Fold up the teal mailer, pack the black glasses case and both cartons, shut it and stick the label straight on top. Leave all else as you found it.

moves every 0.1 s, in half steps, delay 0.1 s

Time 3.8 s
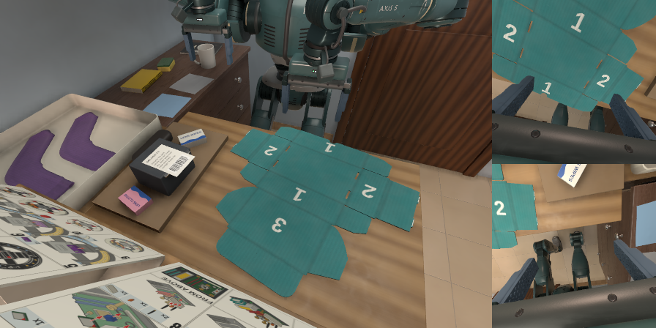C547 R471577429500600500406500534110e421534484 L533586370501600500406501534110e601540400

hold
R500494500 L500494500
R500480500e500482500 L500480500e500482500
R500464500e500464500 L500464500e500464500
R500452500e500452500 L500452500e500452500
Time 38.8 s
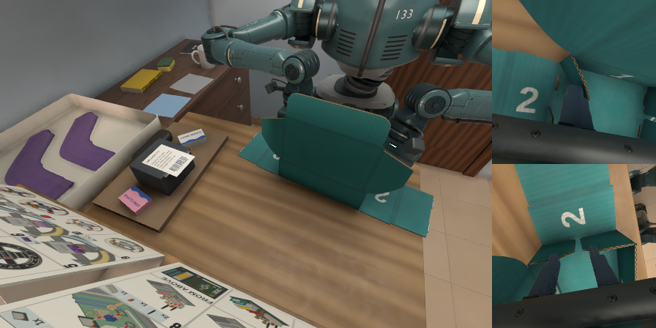C547 R527616377499600496555504583043e476568433 L560620345458587475420477555000e656576352

L461502483500500497500
L480502486
L493496495
L514464505
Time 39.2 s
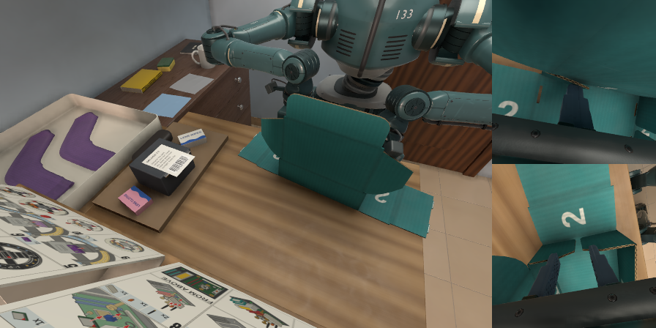C547 R527616377499600496555504583043e476568433 L554620343460588475419479555000e651576351

L534434514501500498500
L563434507508502491500
L587460490519506484540
L602484473524506480540
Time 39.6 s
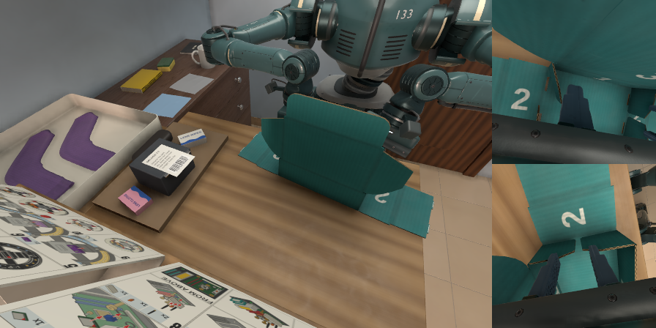C547 R527616377499600496555504583043e476568433 L563608345463590478419480555000e660569352

L603502464525506478540
L595526461526506479540
L583548458526506484540
L571570457525506488540
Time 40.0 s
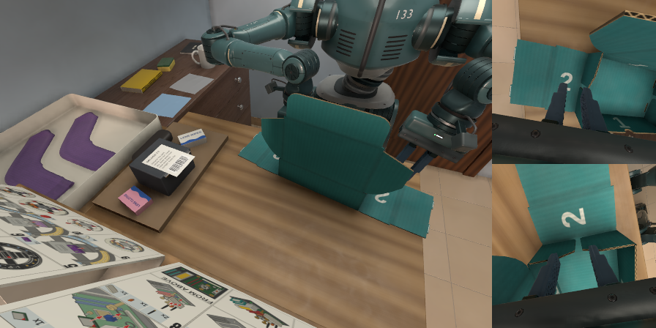C547 R527616377499600496555504583043e476568433 L584610338475597496419481556030e671570355

L559578458522506493500
L544570465518504495500
L530550475512502496500
L515528486507502497500
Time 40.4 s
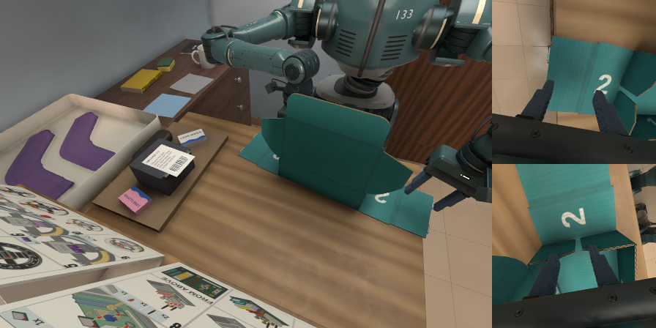C547 R527616377499600496555504583043e476568433 L596624331479597512420476555065e675575357

hold
L498504496
hold
L497504498
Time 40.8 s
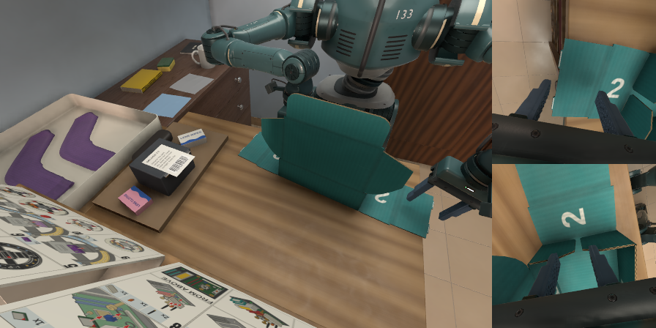C547 R527616377499600496555504583043e476568433 L597626330480597513420476555065e675575357

L496518502501498498500
L495534507
L495536507
L492526504e500502500
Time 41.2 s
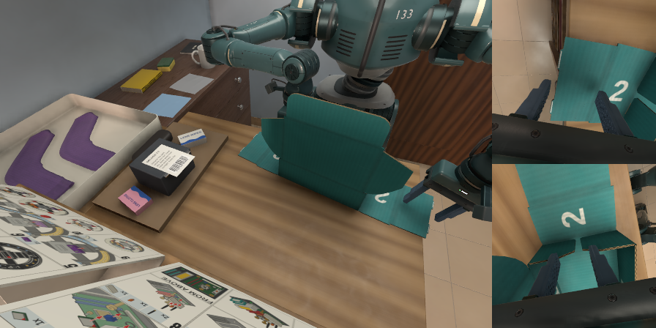C547 R527616377499600496555504583043e476568433 L597631331480597514420476555065e675577357

L485514507
L479502510
L483488507497498500500
L487474505
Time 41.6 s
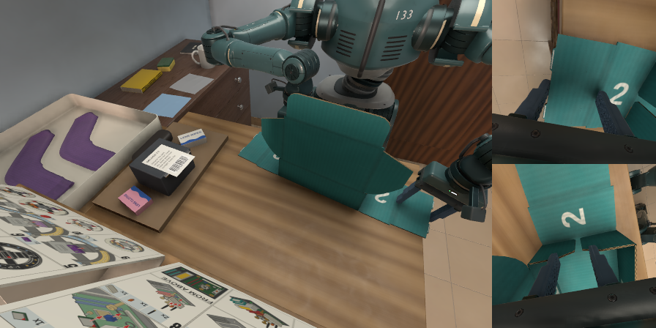C547 R527616377499600496555504583043e476568433 L595631333481597512419477554066e674576357

L482462509496500502500
L476456513496500502500
L467456519495500504500
L461460524495500504500
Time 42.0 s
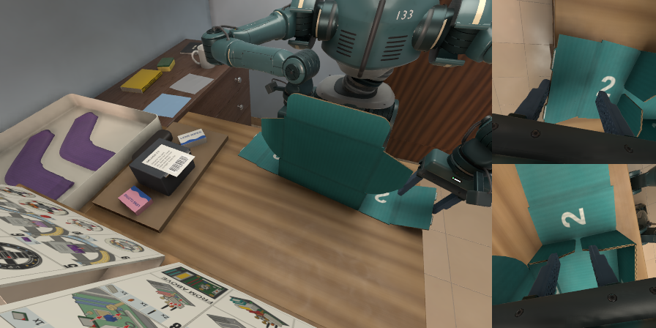C547 R527616377499600496555504583043e476568433 L592622334480598508419479554066e673573356

L457468526495500504500
L458474525496500502500
L460482523496500502500
L466488518495500504460
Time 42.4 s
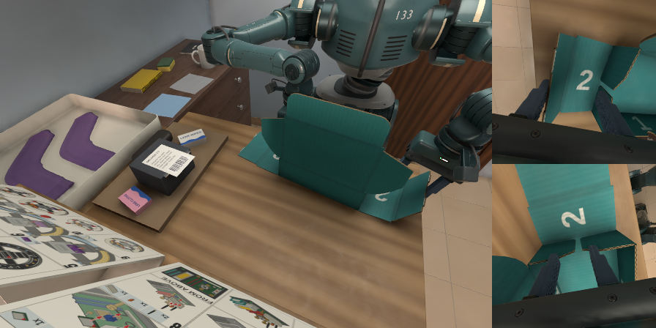C547 R527616377499600496555504583043e476568433 L585616340479598504419480555066e669571354

L504492488497498508460
L544488455500498514460
L567490435502496518460
L570498434503498519460
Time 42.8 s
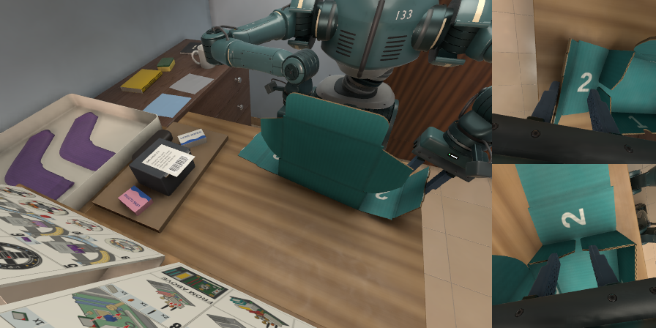C547 R527616377499600496555504583043e476568434 L591614333470595502420474554032e677571358

L564518442508498520468
L555544453510500517500
L531572473510500514500
L503584492508500510500e510524510
